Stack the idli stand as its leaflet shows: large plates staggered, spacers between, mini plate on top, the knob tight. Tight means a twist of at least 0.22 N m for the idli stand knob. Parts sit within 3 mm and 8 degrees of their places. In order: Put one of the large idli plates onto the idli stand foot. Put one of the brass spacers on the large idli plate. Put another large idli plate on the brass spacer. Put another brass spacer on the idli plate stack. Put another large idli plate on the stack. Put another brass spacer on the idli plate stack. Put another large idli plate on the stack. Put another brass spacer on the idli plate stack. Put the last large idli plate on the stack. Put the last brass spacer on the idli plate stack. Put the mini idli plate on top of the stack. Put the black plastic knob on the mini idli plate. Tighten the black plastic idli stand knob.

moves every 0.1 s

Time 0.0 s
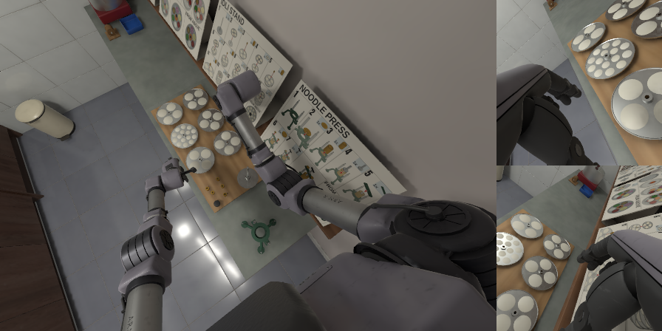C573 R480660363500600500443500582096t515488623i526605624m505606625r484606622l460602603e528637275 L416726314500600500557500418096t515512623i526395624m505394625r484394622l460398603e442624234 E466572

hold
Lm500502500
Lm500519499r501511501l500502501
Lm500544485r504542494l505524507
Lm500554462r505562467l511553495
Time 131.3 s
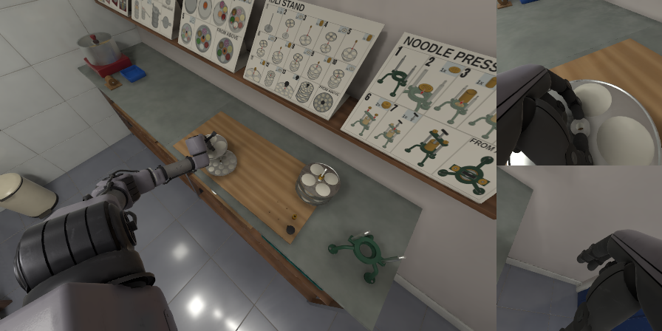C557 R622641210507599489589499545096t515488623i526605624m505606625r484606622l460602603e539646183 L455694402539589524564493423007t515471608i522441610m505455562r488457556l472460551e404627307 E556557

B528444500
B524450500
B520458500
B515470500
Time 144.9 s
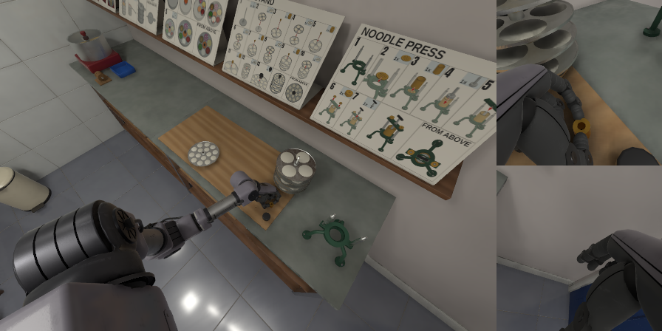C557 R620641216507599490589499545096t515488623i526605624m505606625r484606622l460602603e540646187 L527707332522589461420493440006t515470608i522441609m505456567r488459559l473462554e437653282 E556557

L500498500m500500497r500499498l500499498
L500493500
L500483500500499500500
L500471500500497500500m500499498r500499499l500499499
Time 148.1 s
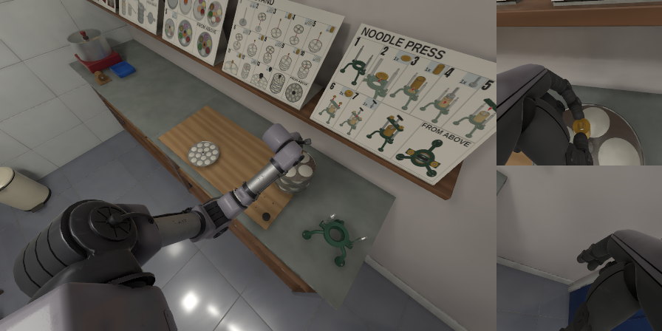C557 R620641216507599489589499545096t515488623i526605624m505606625r484606622l460602603e540646187 L552652364543589485481493402007t515470608i522441609m505455563r488457556l472460551e473644294 E556557

L500506500
L500507500
L500506500
hold
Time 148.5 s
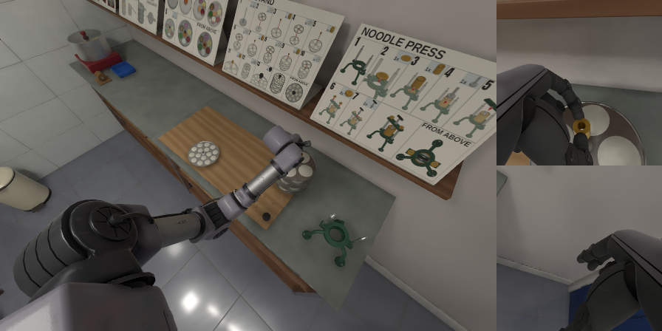C557 R620641216507599490589499545096t515488623i526605624m505606625r484606622l460602603e540646187 L552655364543589485481493402007t515470608i522441609m505455563r488457556l472460551e473644294 E556557

hold
hold
L499504500
L499508500
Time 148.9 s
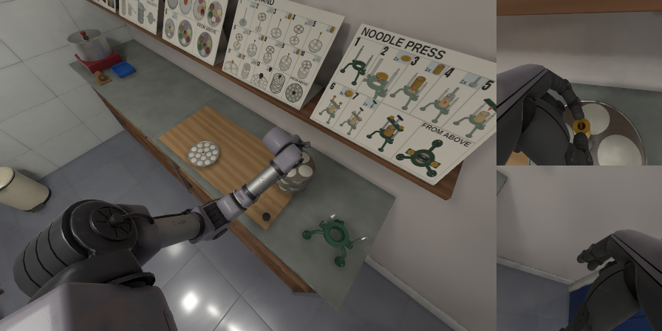C557 R620641216507599490589499545096t515488623i526605624m505606625r484606622l460602603e540646187 L552655364543589485481493402007t515470608i522441609m505455563r488457556l472460551e472644294 E556557

L500515500
L501519500
L500520500
L500516500
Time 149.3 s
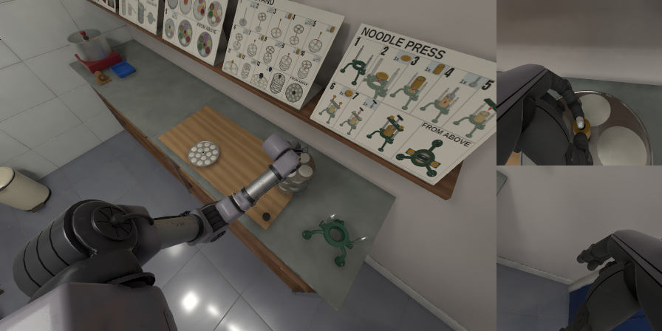C557 R620641216507599489589499545096t515488623i526605624m505606625r484606622l460602603e540646187 L552663364543589485481493402007t515470608i522441609m505455563r488457556l472460551e471645292 E556557

L500511501
L500506500t502495498i500505498
L500502500t501498499i500502499
Lt500501500i500499500
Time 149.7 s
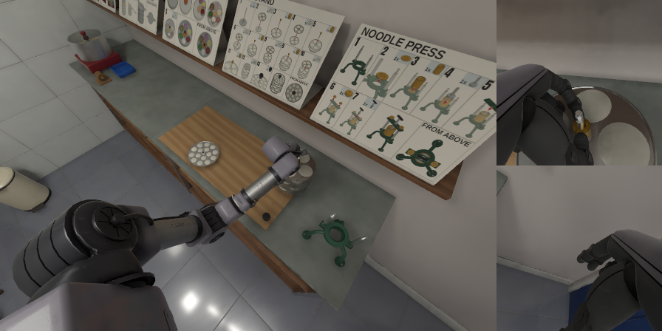C557 R620641216507599490589499545096t515488623i526605624m505606625r484606622l460602603e540646187 L552666364543589485481493402007t516470608i522441610m505455563r488457556l472460551e470646291 E556557

hold
Lt500501500i500499500
Lt500501500i500499500
Lt500504500i501497500
Lt500505500i501494500m500501503r500501503l500501502
Lt500502500m500501506r500501505l500501504
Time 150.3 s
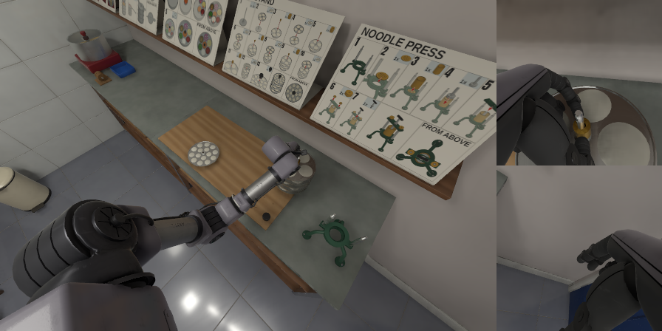C557 R620641216507599490589499545096t515488623i526605624m505606625r484606622l460602603e540646187 L552666364543589485481493402014t515475608i522437610m505456563r488458557l472460552e470646291 E556557

Lt500499500m500500507r500501505l500501504
Lm500500506r500501505l500501505
Lm500500505r500501505
Lm500500504l500501503
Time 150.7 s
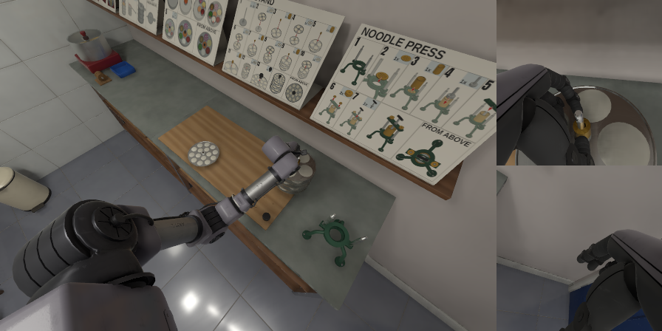C557 R620641216507599490589499545096t515488623i526605624m505606625r484606622l460602603e540646187 L552666364543589485481493402014t515474608i523434610m505456572r489460564l473462558e470646291 E556557

hold
Lm500500501
L499500501t500502500i500498500
L495496502t500505500i500495500
L488491505
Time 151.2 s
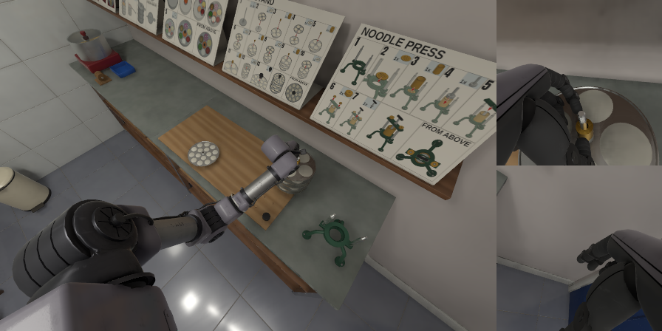C557 R620641216507599490589499545096t515488623i526605624m505606625r484606622l460602603e540646187 L551664364543589485481493402019t515477608i523430610m505456574r489460566l473462559e470646292 E556557

L474490510500499500500
L461493514500497500500
L451501516500494500500
L448508517500491500500
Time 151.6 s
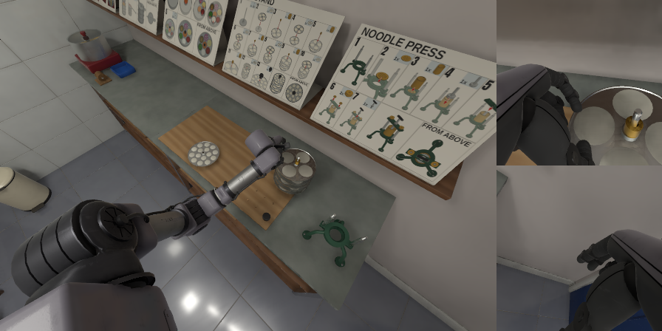C557 R620641216507599490589499545096t515488623i526605624m505606625r484606622l460602603e540646187 L537662369544589487485493401021t515479608i523429610m505456574r489460566l473462559e456647297 E556557

L447515517500488500500
L449517516500487500500
L450518515500487500500
L451517514500488500500
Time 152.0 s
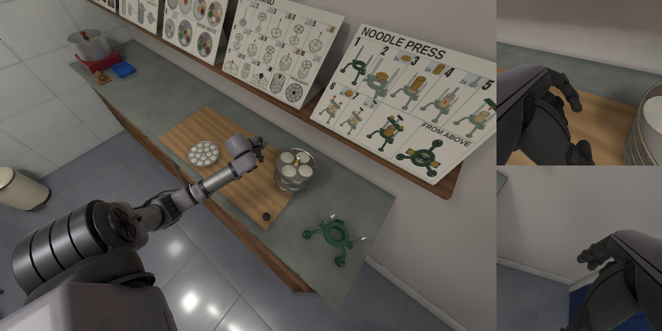C557 R620641216507599490589499545096t515488623i526605624m505606625r484606622l460602603e540646187 L514670377546589496505493400021t515479608i523429610m505456574r489460566l473462559e433645301 E556557

L451517515500488500500
L450518515500487501500
L450518515500487501500
L450518515500487500500
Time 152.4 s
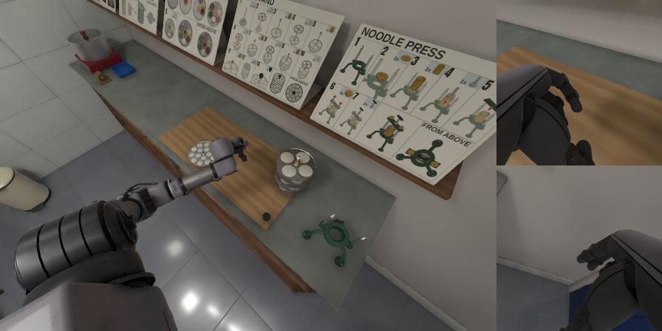C557 R620641216507599490589499545096t515488623i526605624m505606625r484606622l460602603e540646187 L496676382545589503520493402021t515479608i523429610m505456574r489460566l473462559e415638304 E556557

L449518515500487500500
L451518515500487500500
L451518515500487500500
L451517515500487500500
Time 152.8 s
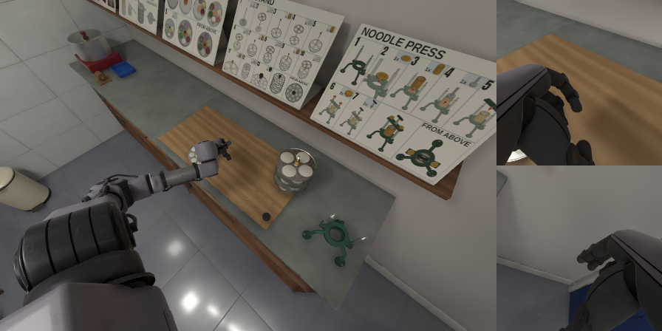C557 R620641216507599490589499545096t515488623i526605624m505606625r484606622l460602603e540646187 L476683389544589511538493408021t515479608i523429610m505456574r489460566l473462559e401628307 E556557

L449517515500487501500
L451517515500487501500
L451518515500487500500
L451518515501487500500
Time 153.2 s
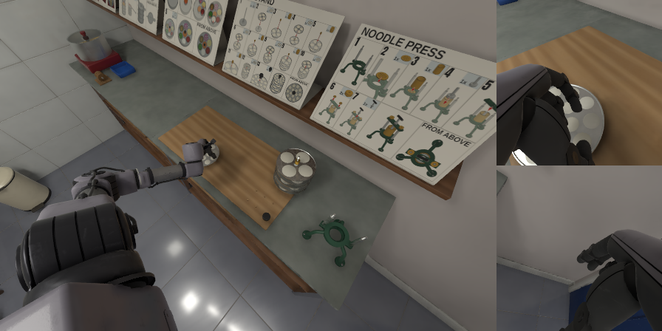C557 R620641216507599490589499545096t515488623i526605624m505606625r484606622l460602603e540646187 L452691396541589520556493417021t515479608i523429610m505456574r489460566l473462559e394621309 E556557

L452517514501488501500
L456516513500489501500
L468511510500492500500
L479507506500494500500
